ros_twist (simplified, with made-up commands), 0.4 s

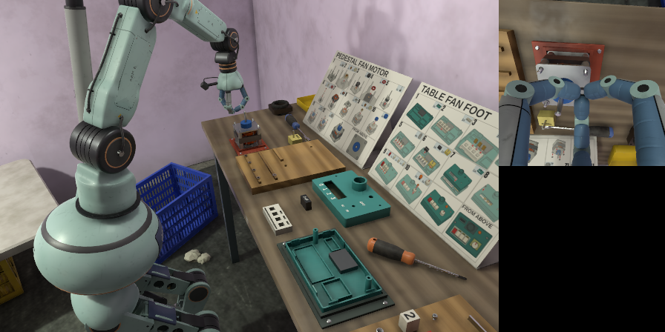R 373 307 130, 0 -1 -100, 46 89 -1, 6, tips 0 -10 133, 10 6 133, -9 5 133. Base. Camera 107 -934 633, 20 84 -50, 95 -29 -9

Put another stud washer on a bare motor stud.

twist: {linear: {x: -0.001, y: 0.011, z: -0.025}, angular: {x: 0.00, y: 0.00, z: 0.00}}
gripper: {position: 0.000}
thumb: {thumb_x: 0.000, thumb_y: 0.000, thumb_z: 0.000}
index: {index_x: 0.000, index_y: 0.000, index_z: 0.000}
middle: {middle_x: 0.000, middle_y: 0.000, middle_z: 0.000}
cmd_vel: {linear: {x: 0.000, y: 0.000}, angular: {z: 0.000}}
